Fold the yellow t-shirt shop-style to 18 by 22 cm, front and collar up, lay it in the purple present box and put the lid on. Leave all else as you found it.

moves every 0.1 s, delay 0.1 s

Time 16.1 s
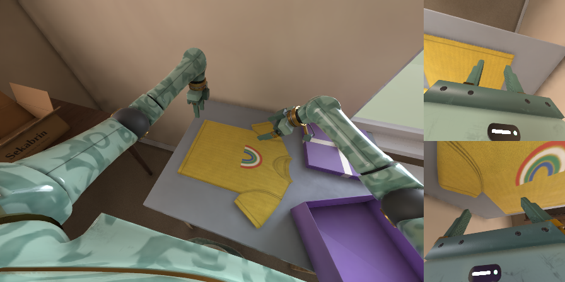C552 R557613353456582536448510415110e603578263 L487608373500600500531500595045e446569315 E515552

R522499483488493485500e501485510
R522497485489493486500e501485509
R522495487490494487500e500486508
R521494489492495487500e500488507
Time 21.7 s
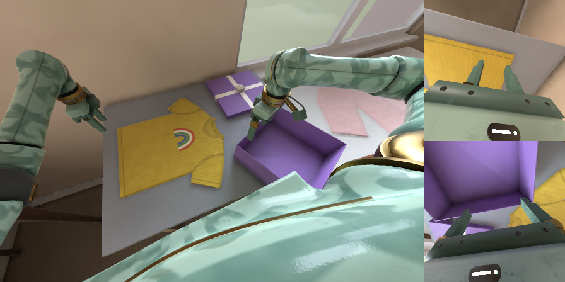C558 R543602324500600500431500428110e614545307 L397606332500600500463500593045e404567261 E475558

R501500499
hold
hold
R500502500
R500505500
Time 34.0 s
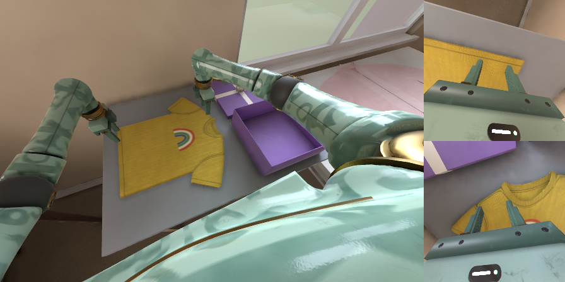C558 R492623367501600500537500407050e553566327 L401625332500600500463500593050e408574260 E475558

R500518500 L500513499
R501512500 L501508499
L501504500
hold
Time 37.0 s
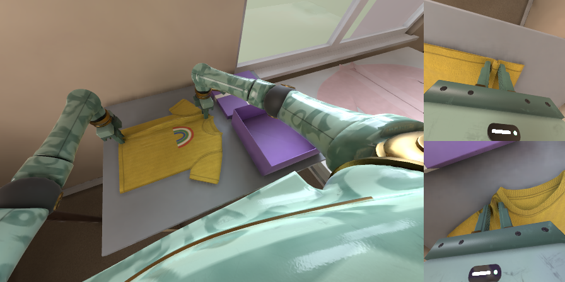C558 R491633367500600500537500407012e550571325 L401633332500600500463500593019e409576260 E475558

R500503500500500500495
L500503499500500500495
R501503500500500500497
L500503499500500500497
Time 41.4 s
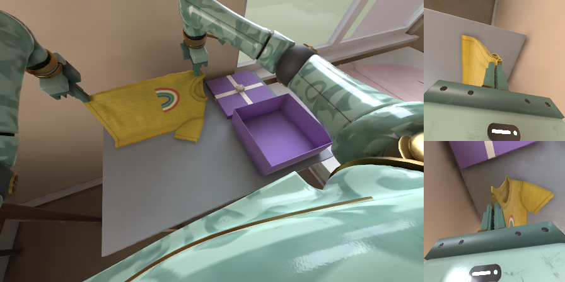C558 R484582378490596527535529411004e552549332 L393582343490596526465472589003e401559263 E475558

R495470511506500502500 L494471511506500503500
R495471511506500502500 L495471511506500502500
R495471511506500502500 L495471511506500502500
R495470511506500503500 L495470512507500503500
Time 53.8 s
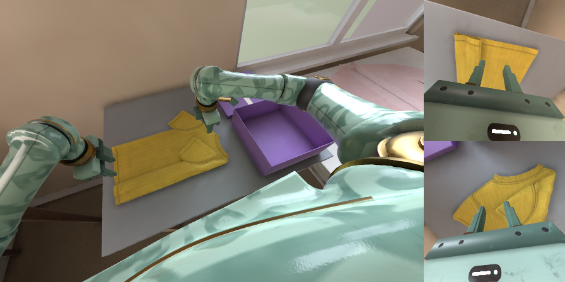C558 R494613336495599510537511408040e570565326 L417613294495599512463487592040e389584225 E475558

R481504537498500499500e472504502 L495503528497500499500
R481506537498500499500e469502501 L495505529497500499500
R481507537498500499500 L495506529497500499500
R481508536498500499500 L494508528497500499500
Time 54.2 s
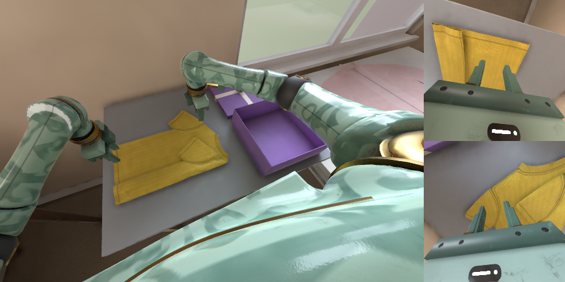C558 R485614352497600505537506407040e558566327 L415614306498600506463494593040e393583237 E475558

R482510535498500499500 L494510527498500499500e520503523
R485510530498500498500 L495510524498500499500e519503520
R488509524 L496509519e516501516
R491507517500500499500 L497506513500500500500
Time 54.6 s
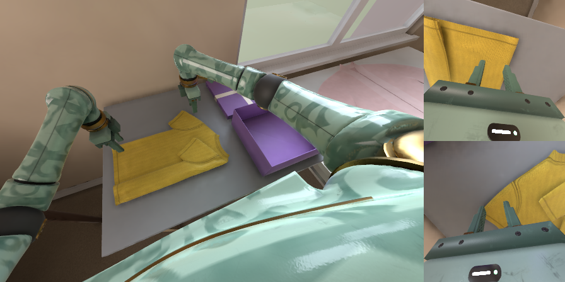C558 R478618366499600500537500407040e541564326 L413618318500600501463499593040e401583247 E475558

R495505511 L498504507500500500500
L499503503
hold
R500500500
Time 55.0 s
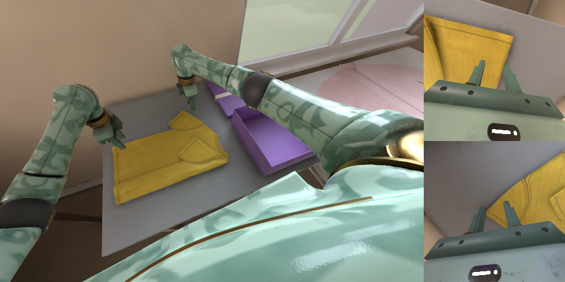C558 R475620370500600499538500407040e532562325 L412620321500600500464500593040e405582251 E475558

hold
hold
B500501500
B502509500
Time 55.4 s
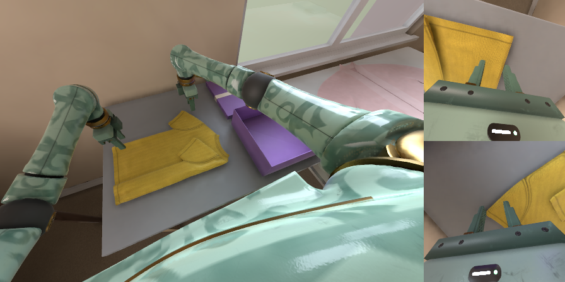C558 R475620370500600500538500407040e532562325 L412620321500600500463500593040e405583250 E475558

B505522500
B508532499
B507530500
B504518500
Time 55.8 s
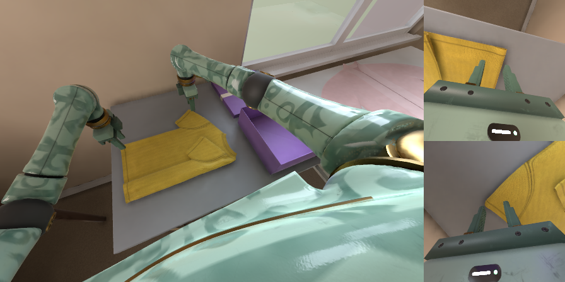C558 R476620370500600500538500407040e535562325 L412620321500600500463500593040e407583251 E475558

hold
hold
hold
hold
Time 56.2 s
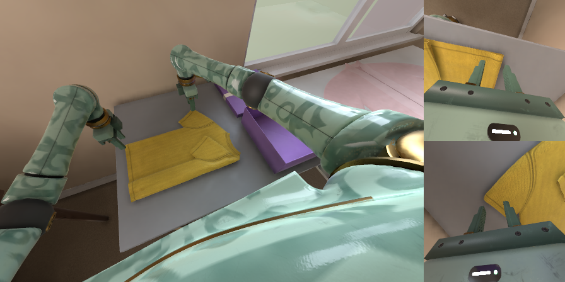C558 R475620370500600500537500407040e531562325 L412620321500600500463500593040e404583250 E475558

hold
hold
hold
hold
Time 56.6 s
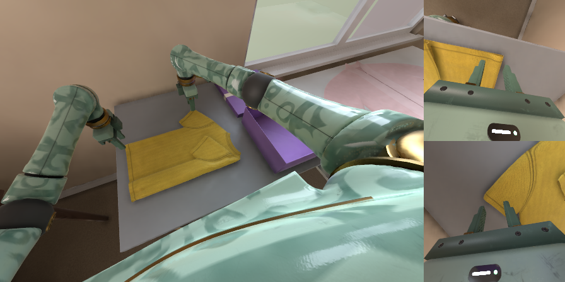C558 R475620370500600500537500407040e532562325 L412620321500600500463500593040e404583250 E475558

R501505500 L500505500500500500496
R503511501 L501511500
R504517501 L502517501
R503519501 L502519501
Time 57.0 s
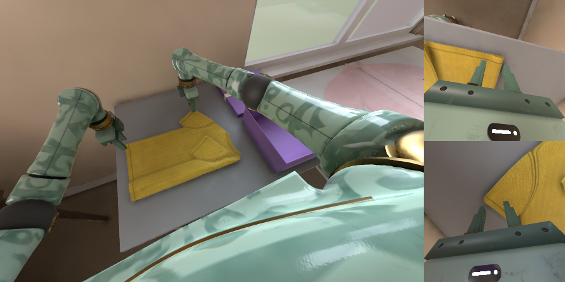C558 R476623371500600500537500407040e532563324 L412624321500600500463500593036e405584250 E475558

R503518501 L502518501
R503513501 L502513501
R502507501 L501507500
hold
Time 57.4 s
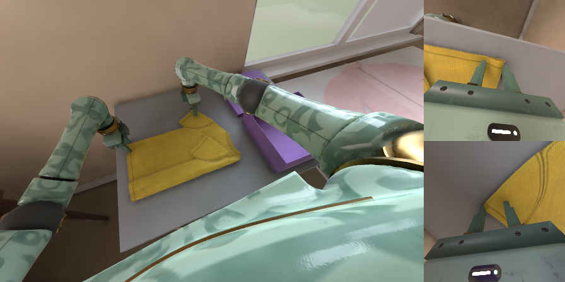C558 R477631371500600500538500407040e531565323 L413631322500600500463500593036e408586250 E475558

hold
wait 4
R500499499
R500499499500501500500
hold
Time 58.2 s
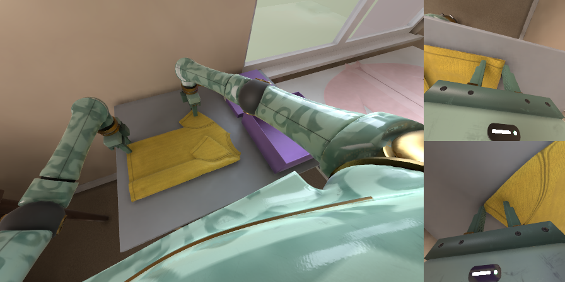C558 R477631371500600500537500407040e530565323 L413631322500600500463500593036e408586250 E475558

hold
R500500499
R500503499 L500503500
R500506500 L500506500
R500506500 L501506499
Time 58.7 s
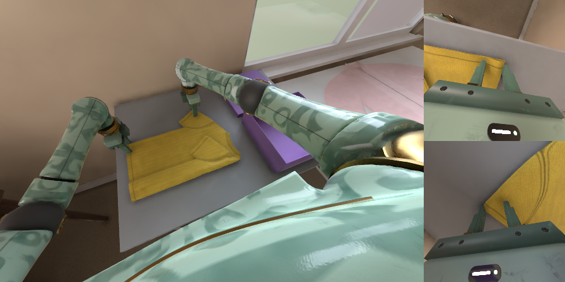C558 R477631371500600500537500407040e530565323 L413631322500600500463500593036e408586250 E475558

R500503500 L501504499
R501503500 L501503499
hold
hold
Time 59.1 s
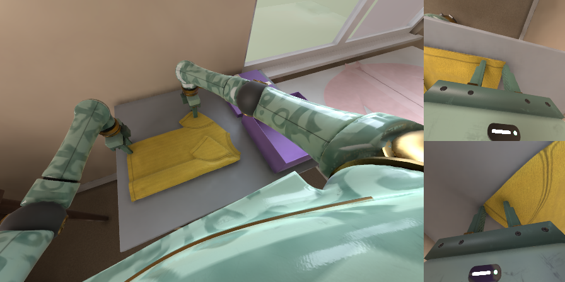C558 R477633372500600500537500407040e529566322 L413633322500600500464500593036e408587250 E475558

hold
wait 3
R501502500500500500492 L500502500500499500492
hold
R501502500500500499492 L501503500500500500500
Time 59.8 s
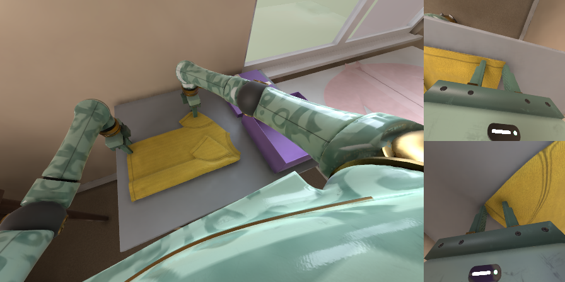C558 R477633372500600500537500407032e529566322 L413633322500600500463500593037e408587250 E475558

R500502499500500499492
R500503499500500500492 L500502499500500500492
R500502500500500500492 L500502500500500500492
R501502500500500500492 L500502500500500500492
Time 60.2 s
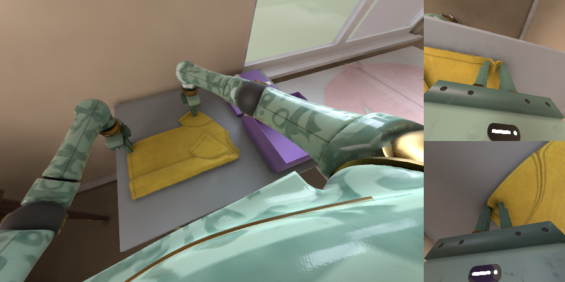C558 R477633371500600500537501407016e529566322 L413633322500600500463500593021e408587250 E475558

R501503500500500500493 L500502500500500500492
R501503500499500500495 L500503500501500500493
L500503500501500500494
R501502500500500499497 L500502499500500500497
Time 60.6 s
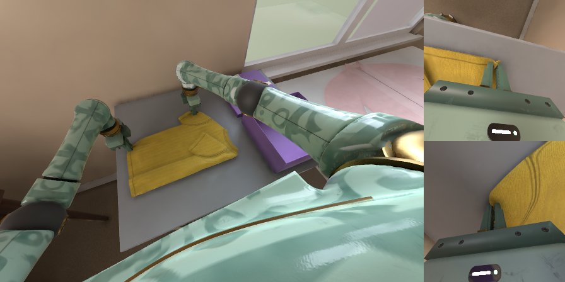C558 R477633372500600500537500407005e529566322 L413633322500600500463500593005e408587250 E475558

L500502499500500500497
R501503500 L500503500
hold
hold
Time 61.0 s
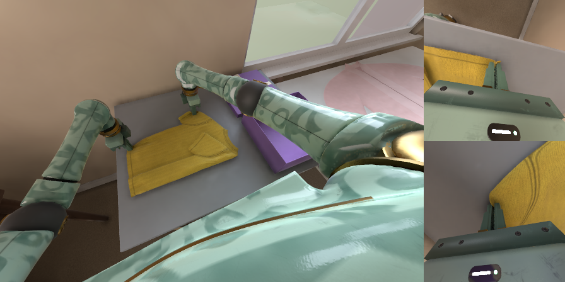C558 R477633372500600500537500407003e529566322 L413633322500600501463499593003e408587250 E475558

R500502500
hold
R501503500
L500502499
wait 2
L500503500
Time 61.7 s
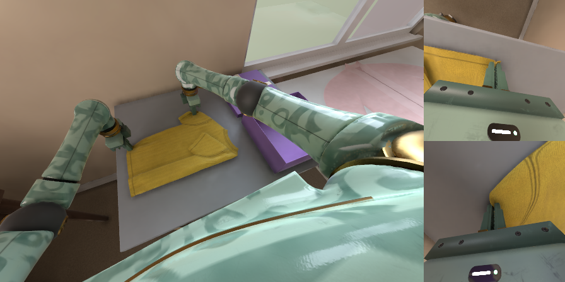C558 R477633372500600500537500407003e529566322 L413633322500600501463499593003e408587250 E475558

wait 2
R501501499 L500502500
R501498499501500500500
R500495499 L500500500
R501491499501500501500 L500498499501500500500
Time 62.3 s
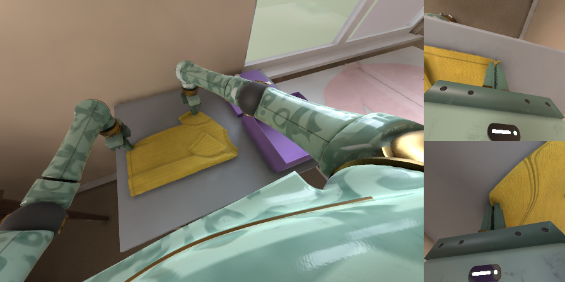C558 R477632371500600501537501407003e530566322 L413633322500600500463500593003e408587250 E475558

R501487498502500501500 L500497499502500501500
R502485496 L500495498502500501500
R502483494502499501500 L500493498502500501500
R502481494503500501500 L500492498503499501500
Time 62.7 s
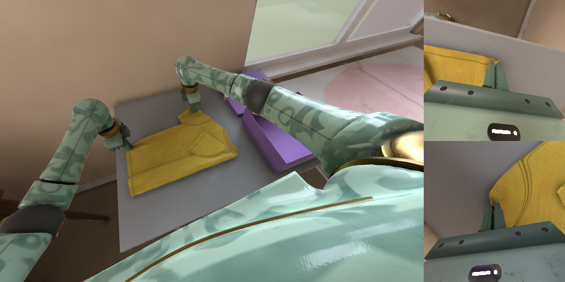C558 R478627370499600503537503407003e535566324 L413631321499600503463497593003e408587248 E475558

R503480492503500501500 L501492497503499501500
R504480490504500502500 L502491497504500501500
R505482487505500502500 L502491496504500502500
R506483485505500502500 L502492495505500502500
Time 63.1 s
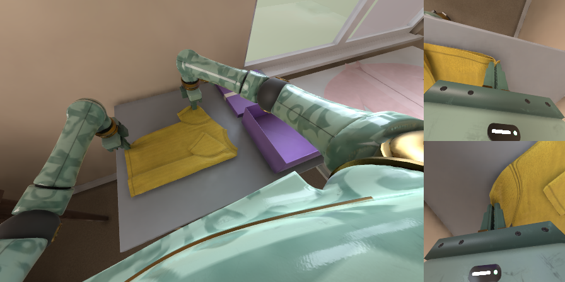C558 R479618366496599510537510408003e544566326 L413627320497600509463491592003e406588246 E475558

R507484483505500502500 L502493494505500502500
R507485482504500502500 L502493493505500502500
R507488481504500501500 L504493493505500502500
R508490480505500501500 L504494493505500502500
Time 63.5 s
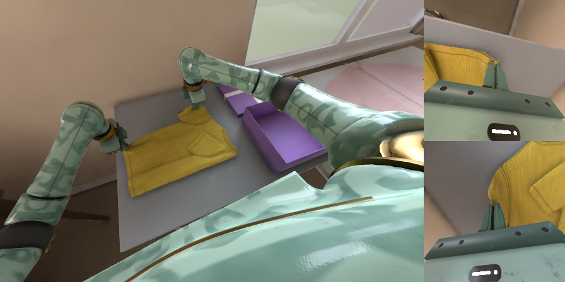C558 R482612359493598517536518409003e554566327 L414624318494598516463483591003e404590241 E475558

R508491480505500502500 L503495492505500502500
R508492479505500502500 L503495492505500502500
R508494479505500502500 L504496491505500502500
R509496479505500502500 L504497491505500502500
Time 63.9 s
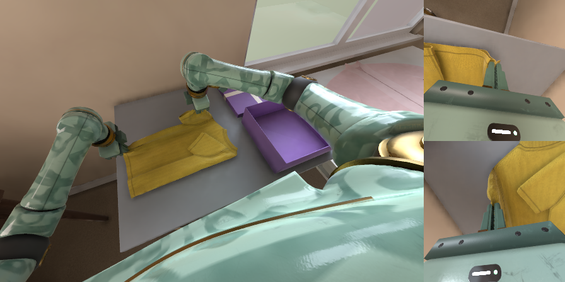C558 R486608350490596525536527410003e562566327 L416622315491597524464475590003e402592236 E475558

R509498479504500502500 L504498491505500502500
R508499479504500501500 L504499491505500502500
R508501479505500501500 L504501491505500502500
R509503478505500502500 L503501491505500502500
